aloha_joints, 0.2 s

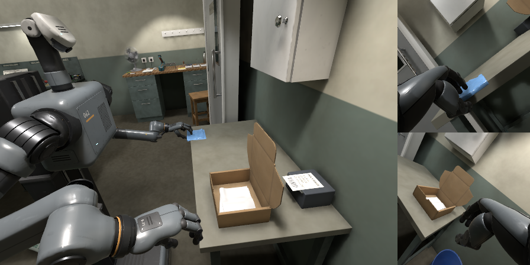R joints -40 53 40 138 84 -50 -15, 419 -398 190, 32 13 -94, 87 36 34, 28, tips 16 25 124, 26 69 125, 6 69 124, -15 70 121. L joints -36 26 3 109 -20 7 46, 444 410 7, 66 1 -75, -75 0 -66, 30, tips 17 -24 123, 26 -71 124, 6 -70 124, -13 -40 66. Torso joints 619. Base. Camera 469 -660 589, 4 88 -47, 99 -9 -8
[-0.633, 0.451, 0.058, 1.895, -0.355, 0.123, 0.803, 0.31, 0.017, -0.024, 0.123, 0.026, -0.071, 0.124, 0.006, -0.070, 0.124, -0.013, -0.040, 0.066, -0.703, 0.921, 0.692, 2.411, 1.459, -0.880, -0.257, 0.29, 0.016, 0.025, 0.124, 0.026, 0.069, 0.125, 0.006, 0.069, 0.124, -0.015, 0.070, 0.121, 0.619, 0.000, 0.000, 0.000]

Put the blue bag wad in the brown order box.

[-0.618, 0.382, 0.080, 1.861, -0.358, 0.204, 0.759, 0.26, 0.017, -0.027, 0.124, 0.026, -0.067, 0.125, 0.006, -0.067, 0.124, -0.013, -0.040, 0.067, -0.704, 0.920, 0.693, 2.412, 1.458, -0.880, -0.257, 0.30, 0.016, 0.024, 0.124, 0.025, 0.069, 0.125, 0.006, 0.069, 0.124, -0.015, 0.070, 0.121, 0.619, 0.000, 0.000, 0.000]
